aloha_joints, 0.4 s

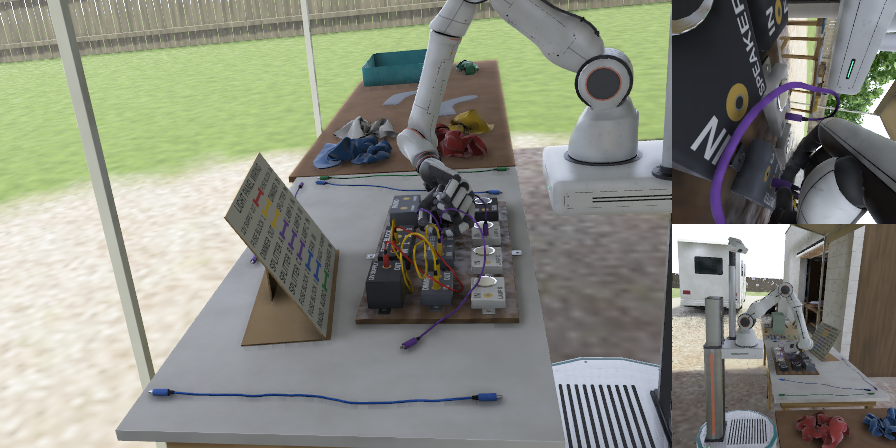R joints 10 43 119 25 90 101, 434 158 52, 28 79 -55, -94 34 0, 0, tips 24 54 153, 26 81 156, 9 63 91, -14 60 81, -31 59 73. Torso joints 586. Base. Camera 317 1668 687, 21 -91 -36, -98 -18 -11
[0.182, 0.742, 2.071, 0.441, 1.563, 1.767, 0.00, 0.024, 0.054, 0.153, 0.026, 0.081, 0.156, 0.009, 0.063, 0.091, -0.014, 0.060, 0.081, -0.031, 0.059, 0.073, 0.586, 0.000, 0.000, 0.000]

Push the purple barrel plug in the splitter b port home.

[0.184, 0.749, 2.067, 0.440, 1.564, 1.757, 0.07, 0.024, 0.045, 0.155, 0.025, 0.088, 0.157, 0.008, 0.061, 0.106, -0.014, 0.059, 0.089, -0.030, 0.056, 0.084, 0.586, 0.000, 0.000, 0.000]
